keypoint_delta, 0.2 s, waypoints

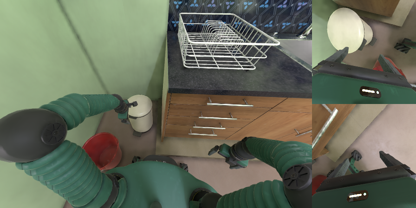R 374 673 117, 0 100 0, 82 0 -57, 110. L -195 630 396, 0 95 31, 1 31 -95, 110. Base. Head 8 52. Camera 1104, 0 79 62, 100 0 0

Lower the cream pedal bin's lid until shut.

done
